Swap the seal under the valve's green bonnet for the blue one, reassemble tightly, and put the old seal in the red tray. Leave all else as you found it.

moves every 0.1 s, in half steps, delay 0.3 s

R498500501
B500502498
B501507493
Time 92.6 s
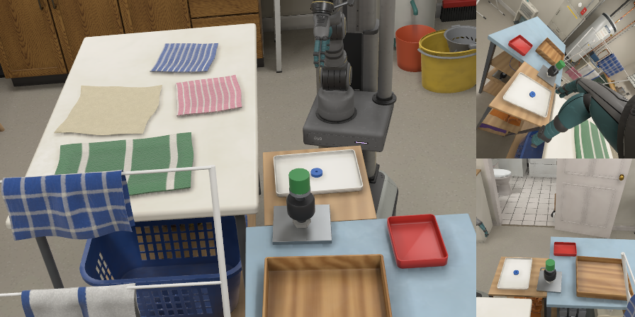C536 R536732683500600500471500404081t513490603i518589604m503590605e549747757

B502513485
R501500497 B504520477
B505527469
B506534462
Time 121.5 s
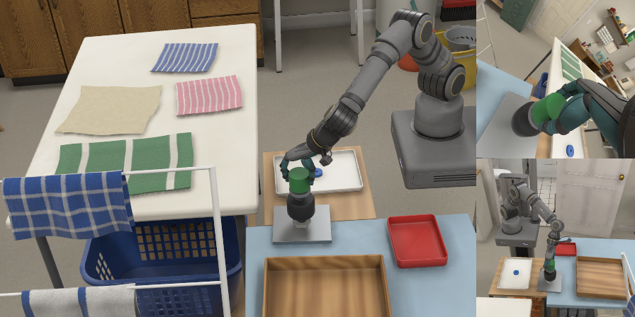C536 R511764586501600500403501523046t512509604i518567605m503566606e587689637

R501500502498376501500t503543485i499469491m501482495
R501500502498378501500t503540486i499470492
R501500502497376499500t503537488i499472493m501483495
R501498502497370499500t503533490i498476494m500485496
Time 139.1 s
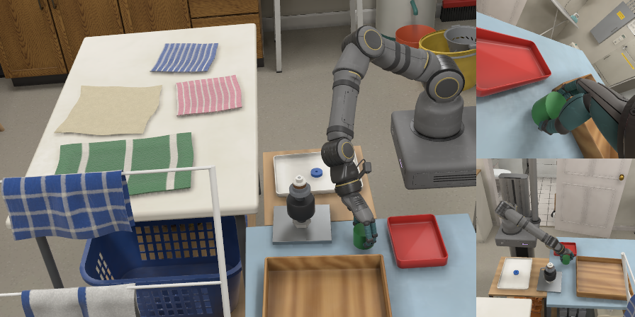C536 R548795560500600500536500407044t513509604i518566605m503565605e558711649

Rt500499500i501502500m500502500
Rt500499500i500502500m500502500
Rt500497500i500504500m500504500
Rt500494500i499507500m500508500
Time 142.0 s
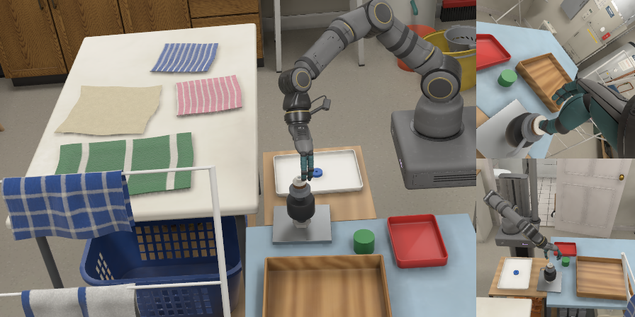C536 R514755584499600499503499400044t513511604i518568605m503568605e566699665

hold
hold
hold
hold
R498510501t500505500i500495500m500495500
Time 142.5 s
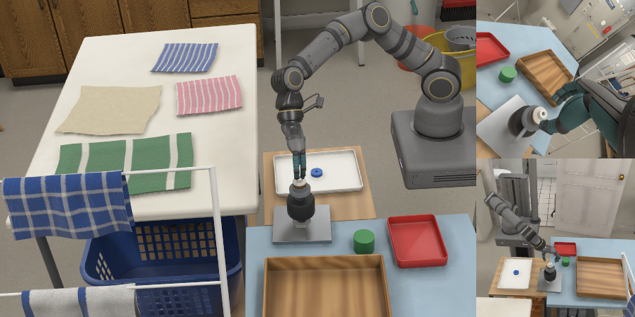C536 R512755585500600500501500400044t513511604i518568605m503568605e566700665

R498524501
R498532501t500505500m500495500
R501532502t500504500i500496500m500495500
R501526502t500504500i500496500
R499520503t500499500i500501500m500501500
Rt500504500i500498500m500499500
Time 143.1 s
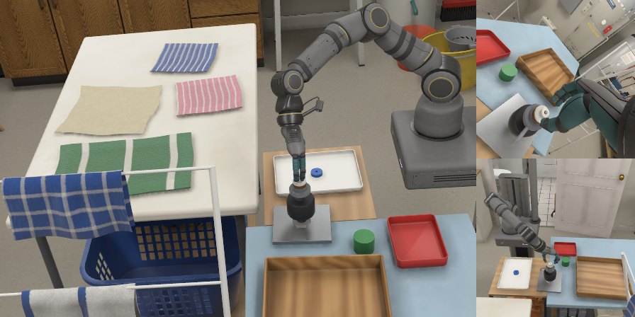C536 R512759585500600500502500400035t513516604i518563605m503562605e565701665

Rt500501500i500499500
Rt500502500i500499500m500499500
Rt500505499i500497500m500498500
Rt500504500i500496500m500495500
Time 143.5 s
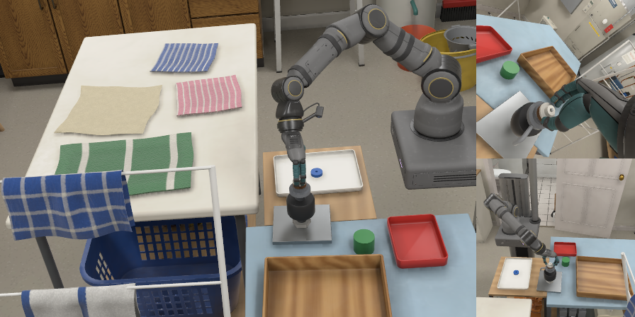C536 R512762585500600500502500400030t513518604i518561605m503560605e564702665

Rt500504500
Rt500503500i500496500m500495500
Rt500503500i500496500m500495500
Rt500503500i500496500m500500499
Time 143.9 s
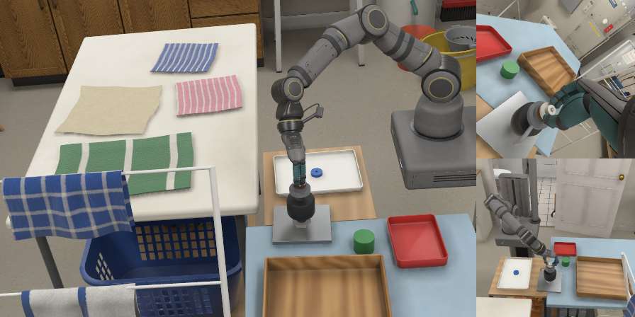C536 R512762585500600500502500400021t513523604i518556605m503556605e564702665

R501500502t500498500i500496500m500500499
Ri500496500
Ri500496500
Rt500501500i500499500m500501500
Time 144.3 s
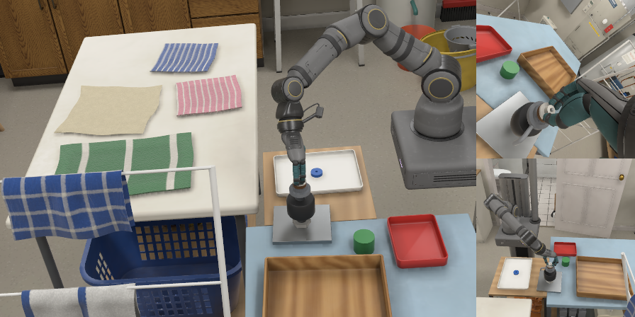C536 R512762585500600500502500400017t513524604i518552605m503555605e564702665

Rt500505499i500499499m500499500
Rt500508499i500497499
Rt500506499i500498499
Ri500497499m500499500
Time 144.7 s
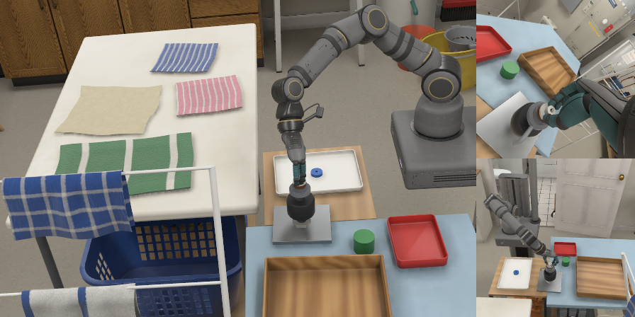C536 R512762585500600500502500400017t513523604i518550605m503555605e564702665

Ri499496499m500499500
R501494502
R501486502t501504499m500499500
R499478503t501503499i500496499
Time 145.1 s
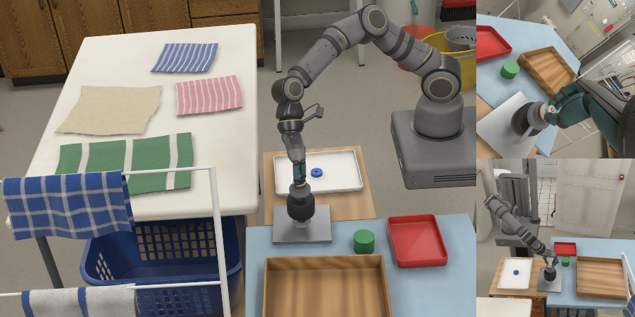C536 R512762585500600500501500400014t512526604i518550605m503554605e564702665

R498472501t501502500i500497499
R500470500
R500470500
R501478502t501503499
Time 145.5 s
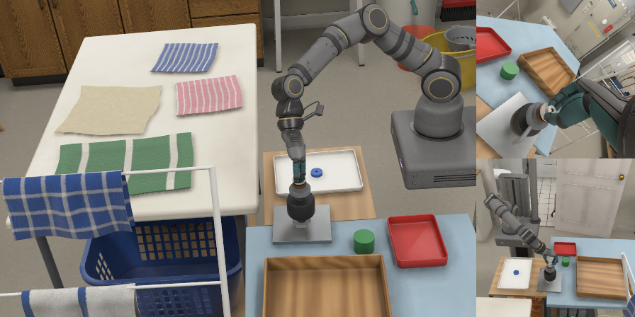C536 R512760585500600500501500400013t513526604i518550605m503553605e565701665

hold
hold
Ri500497499
hold
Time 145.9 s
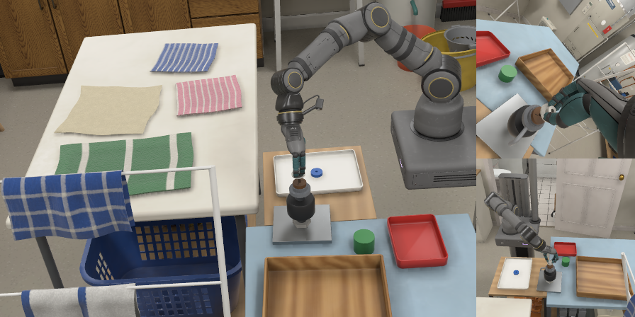C536 R512756585500600500502500400013t513526604i518550605m503552605e565700664

hold
R523492500496496506500
R552486498489494512500
R588488497482490521500
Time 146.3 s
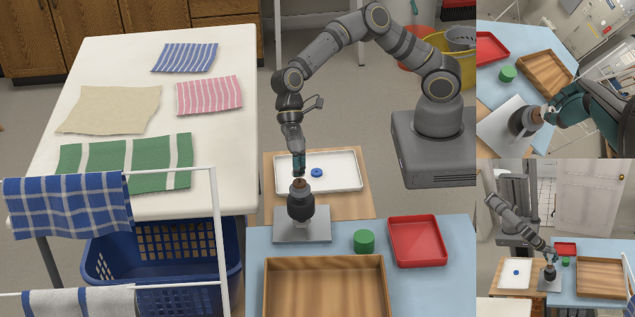C536 R512756585500600500502500400013t513526604i518549605m503552605e566700664

R613496496476488528500
R628510497470486530500
R630524496470486530500
R622550497476486521500
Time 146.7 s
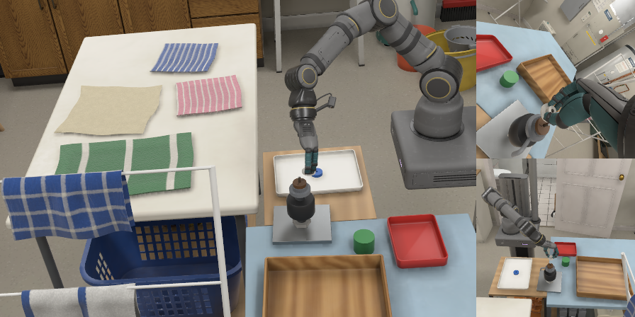C536 R523754584490599491507492401013t513526604i518549605m503552605e574693671

R607574496487486511500t500504499i500497499m500499500
R579598495504484494500t500505499i500496499
R550614493521484482500t500506499
R525622493531486474500
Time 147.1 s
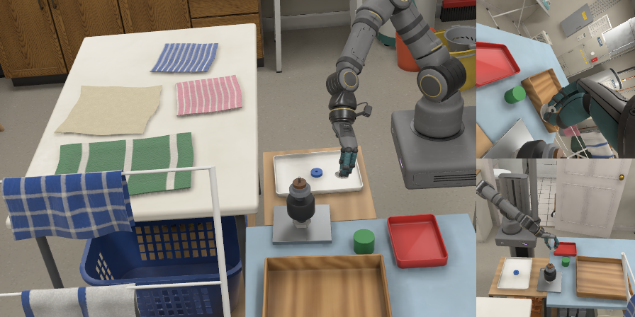C536 R543761583477594476516479404013t513526604i518549605m503552605e581692683

R509624495537486472500i499495499
R501618497532488476500t501505499m500498500
R497610499527490480500m500498499
R498590501517494488500t501506498i500494498
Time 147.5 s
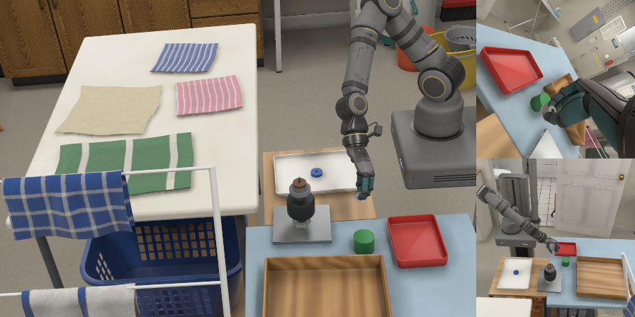C536 R550781581491599488523490403012t512527604i518549605m503552605e572696674

R499568503t501505499i500496499
R499538503t500502500i500499500m500500501
R501518502t500499500i500501500m500501501
Rt500499500i500502500m500502500
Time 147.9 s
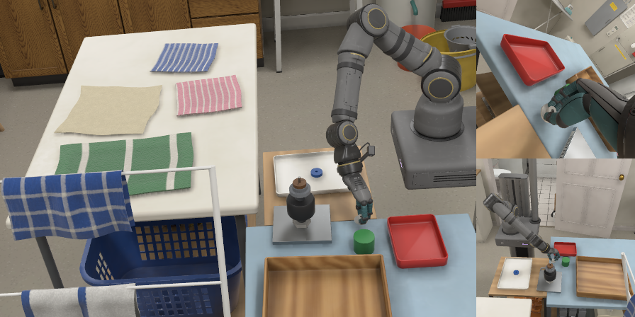C536 R550797582500600500527500404011t513526604i518549605m503551604e563703665

Rt500498500i500502500m500502500
Rt500498500i500503500m500503500
Rt500494500i500508500m500506500
Rt500496500i500509500m500505500
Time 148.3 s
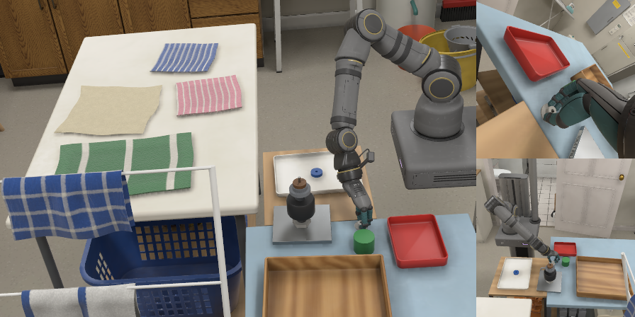C536 R550799582500600500527500404015t512525605i518551606m503553605e562704664

Ri500506500
Ri500502500
hold
hold
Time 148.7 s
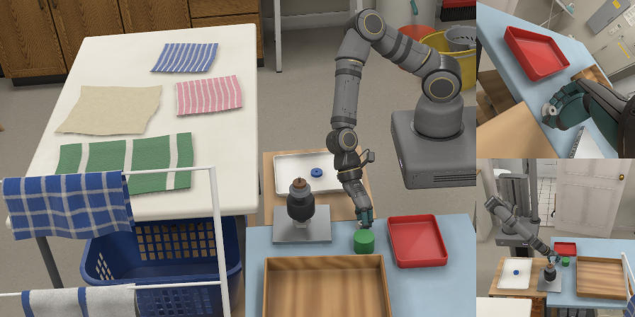C536 R550799582500600500527500404026t512520605i518559606m503559605e562704664

R499472503498500501500t501498500i500501500m500502500
R499444503495502504500t501492500i500507500m500507500
R501410504485506512500t500487500i500513500m500513500
R502390506475510519500
R501380508468512524500t500493500
R494380508464512525500
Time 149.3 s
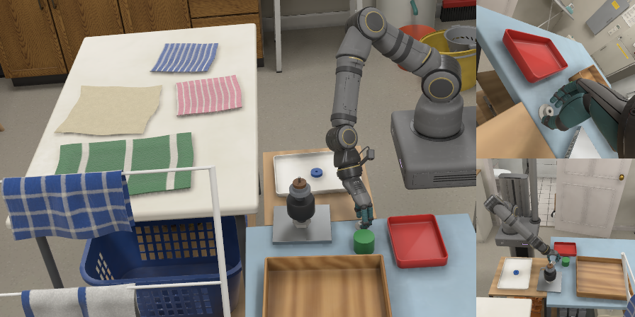C536 R550794582499600498526499404035t513516605i518563606m503563605e566700667

R477380508466514525500
R455384510472514523500
R424398508490514508500
R399416508510514492500
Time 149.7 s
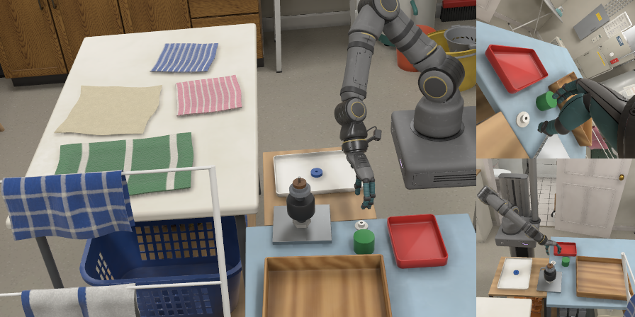C536 R550775582485597481521485403053t513507605i518572606m503572605e576694680

R381442506524514479500
R377464505529514473500
R379482507528514471500
R388496508524512472500
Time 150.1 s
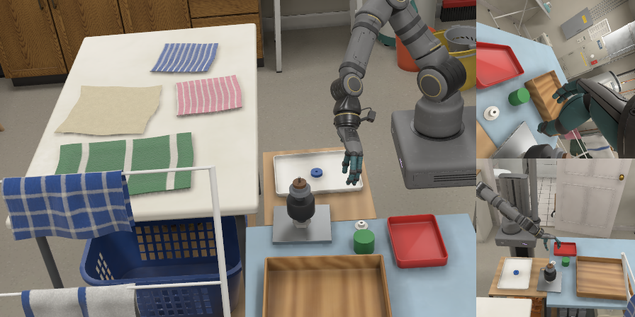C536 R537759583480596479514482403053t513507605i518572606m503572605e579691678

R407502507520510478500
R432504507514508486500
R460502506
hold
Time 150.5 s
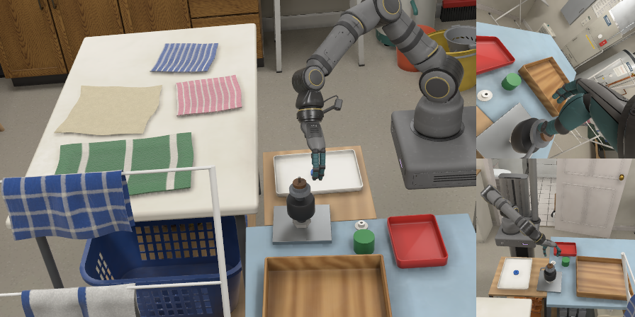C536 R518756584496600495505495400053t513507605i518572606m503572605e569697666

R492500503500502500500
R498498501
hold
hold
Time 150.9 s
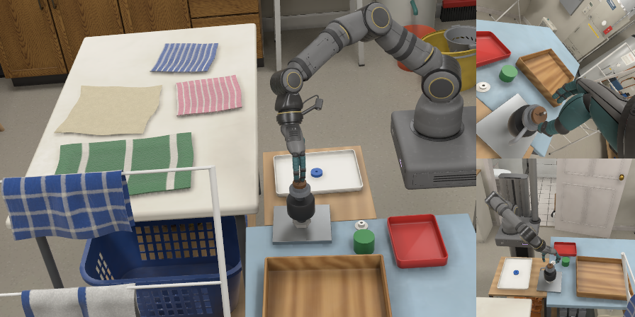C536 R512756585500600500502500400053t513507605i518572606m503572605e566700663

hold
R501514504t500504500i500496500m500495500
R502532506
R502546506t500501500i500501500m501500500
R501548504t501512499i500494500m500497500
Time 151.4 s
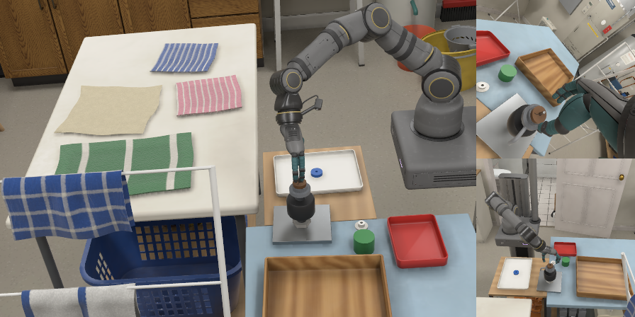C536 R511756585500600500502500400053t513507605i518572606m503572605e566700664

R501538502t500501500i500498500m500499500
R501526502t500508499i500494499m500495499
Rt499496500i500501500m500501500
Rm500501500
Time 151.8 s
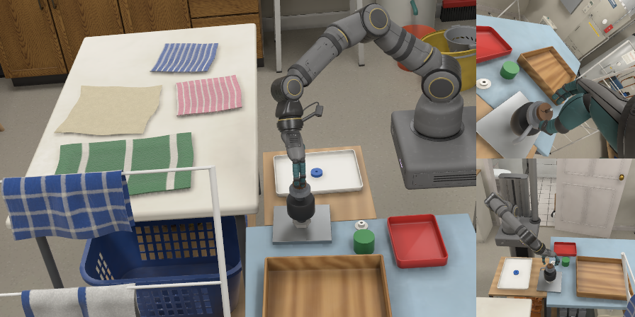C536 R512764586500600500502500400041t513514604i518567606m504568605e564702664

hold
Rt500503500i500497500m500497500
Rt500510500i500490500m500491500
Rt500511500i500488500m500488500
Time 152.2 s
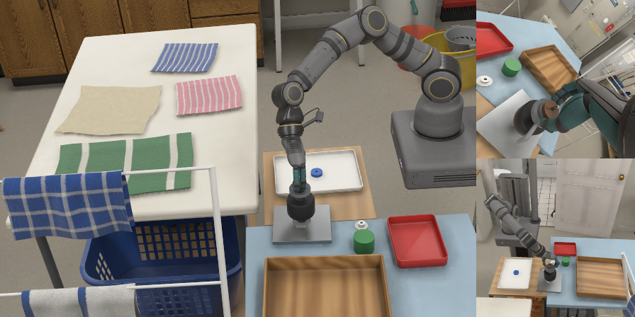C536 R512766586500600500502500400042t512512604i518567606m503567605e564702664

Rt501509499i500494499m500497500
Rt501510498i500495498m500498499
Rt501514497i499492498m500495498
Ri499491498m500494498
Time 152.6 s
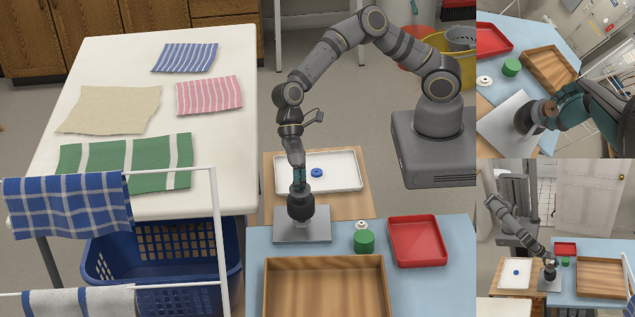C536 R512766586500600500502500400029t512518605i518560606m503560606e564702664

R500496500t502514497i499490498m500493498
R498494501t502515496i500490498
R499490503t502516495i500489497
R501488502t502517495m501493498
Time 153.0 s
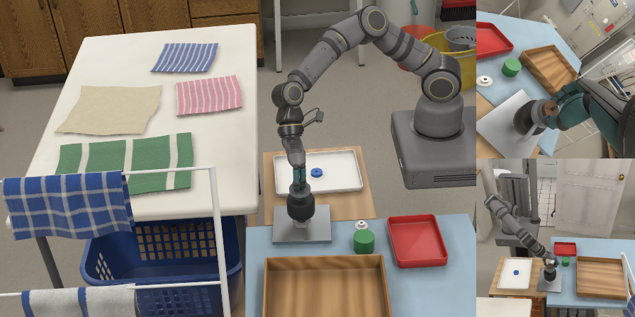C536 R512766586500600500502500400028t512520605i518559605m503561605e564702664

R501484502t502518495i499488497
R501482502i499486496
R501484502t502520494m500494498
R501484502
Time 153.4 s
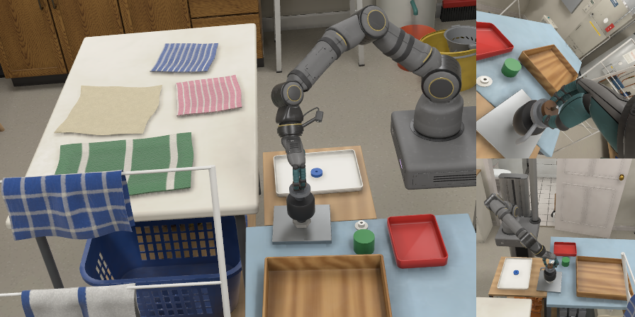C536 R512765586500600500502500400026t512521604i518559605m503559605e564702664

R501480502t503522493i499485496
R501480502t503523492i499484495m500493498
R501480502
R501480502t503524492i499482495
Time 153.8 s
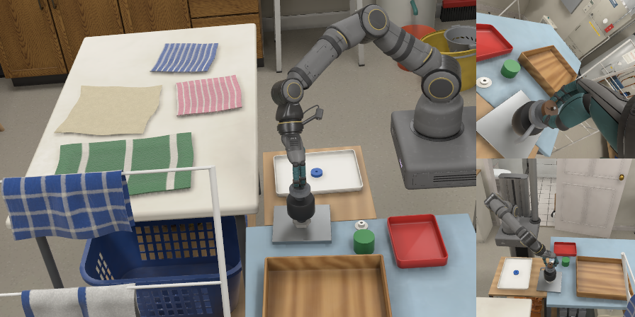C536 R512763586500600500502500400026t512521604i518559605m503559605e565701664

R501476502t503525491i499482494m501492497
R501472502t503526490i499481494
R501468502t503527489
R501470502t503528489i498480493m500492497
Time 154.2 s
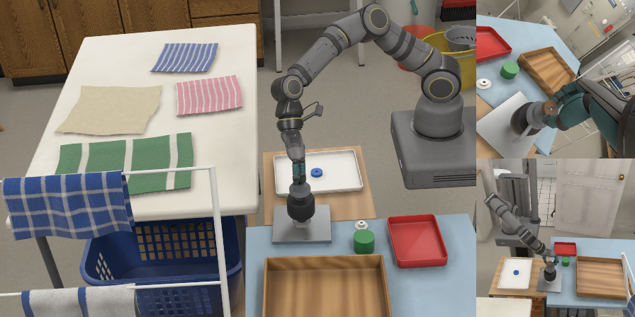C536 R512761586500600500502500400025t513521604i519559606m503558605e565700664

R501480502t503529489i498479493m500491497
R501494502t504530488
Rt504531487i498478492
Ri498477492m501490497
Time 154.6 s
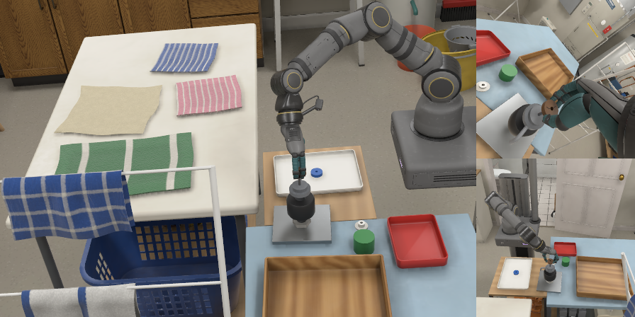C536 R512756586500600500501500400025t513522604i519559605m503558605e566699664

Rt504532486
hold
R512498498499496503500t502517495i498488497m500495498
R535498490496492506500t500499500i499500500m499500500
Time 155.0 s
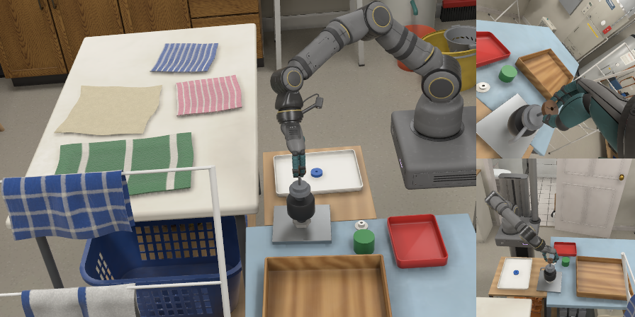C536 R512756586500600500502500400024t512522604i519559605m503558605e566699664

R564498482489486512500i499500500
R589500477483480519500
R605506473479476524500
R611514473476474528500t501503500i499497499m501499500e538478552
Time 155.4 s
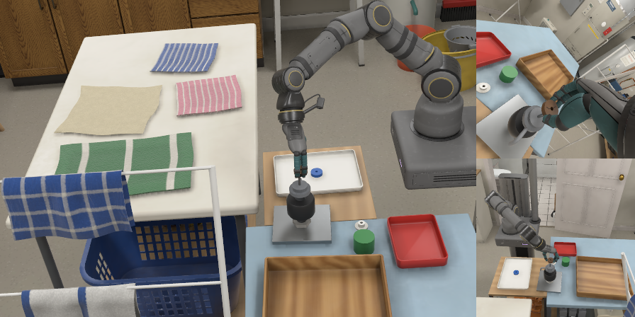C536 R515756585498600499504499400027t512520604i519560606m503559605e568697665

R613522471473474526500t501509498i499493498m501497499e524494555
R615530470473474525500t501516497i499490498m501495499e507510555
R616538469475472519500t501518495i499489497m500495498e492520543
R616546468481470513500
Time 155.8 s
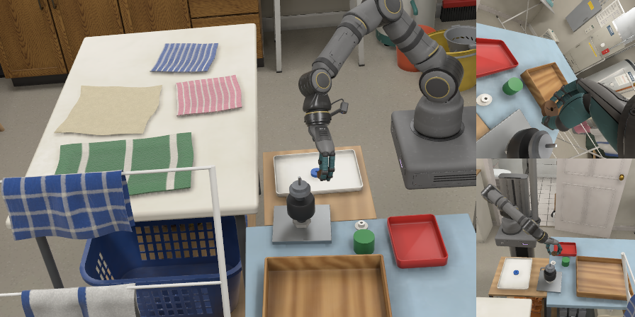C536 R531757579485598486518488402028t512519605i518560605m503559605e575693673

R613552466491470505500
R611558465503470497500t501516496
R605562467514470491500i500488497
R597562468523472486500
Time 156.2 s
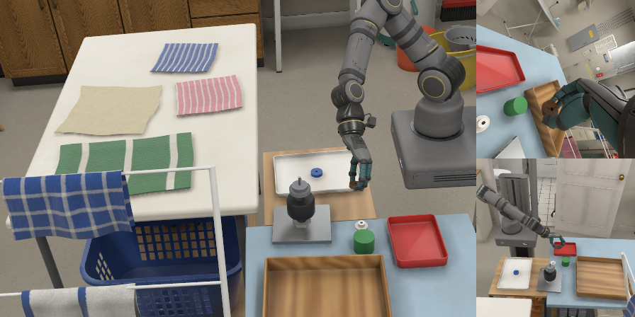C536 R550763573478593470535479409025t512521604i517559605m503558605e573696678

R589560469528474484500
R581554471529476486500
R570546475526480489500
R555536483519484493500t501515496i499489498
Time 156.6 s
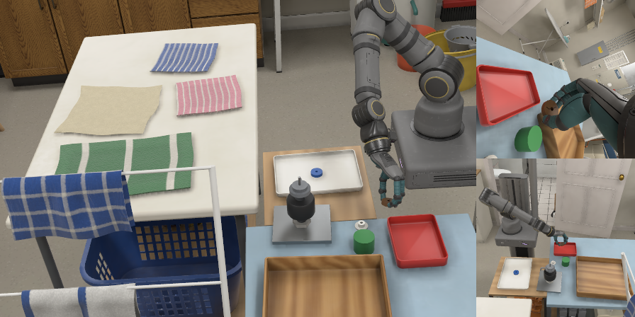C536 R568774567488596475549484414025t512521604i518559605m503558605e569697667

R536524489511490496500i499490498m501496499
R520512495t501514496
R506504500502498499500t501513497
Rt501512497i500491498m500496499
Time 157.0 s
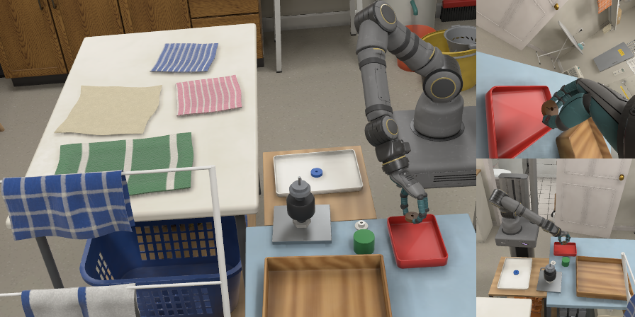C536 R580782563496599487558492419026t512521604i518559605m503558605e568697656

hold
hold
Rt501511497i499492498m500497499
hold
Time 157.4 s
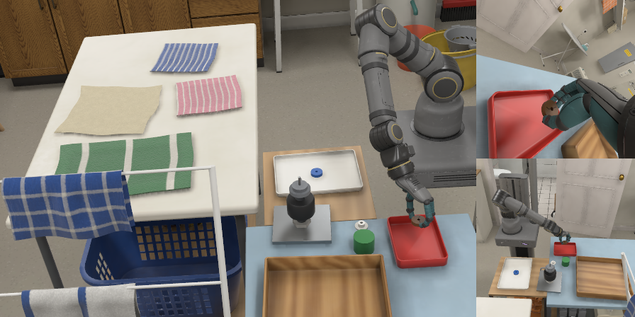C536 R581783563497599489559493420026t512521604i518559606m503558605e568698655

R498498501
Rt501514497i500490498m500496499
Rt501516496i500489497m500495499
hold
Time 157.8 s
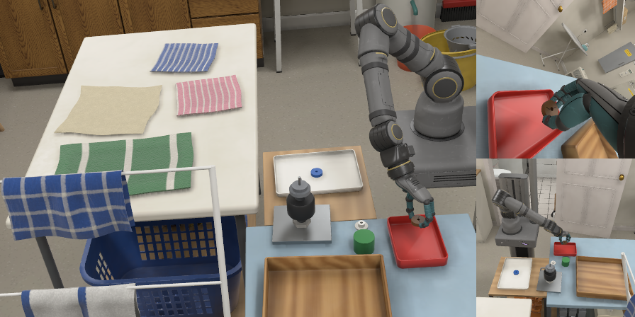C536 R581783563497599489559493420026t512520604i518559605m503558605e568698655

hold
R498520494t502514497i499490498
R495542487
R494564483t502513497i499491498m501497499
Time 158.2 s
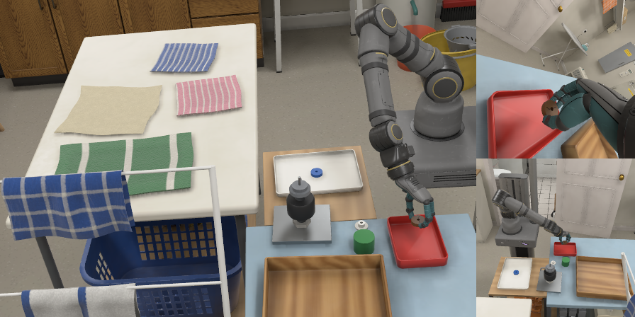C536 R581783563497599489559493420025t512521604i519559605m503558605e568698655

R494570483t501512497i499492498
R496564489t501510498i500493498m501498499
R497550492t500507499i500495499m500498499
R499530498t500502500i500498500m500499500
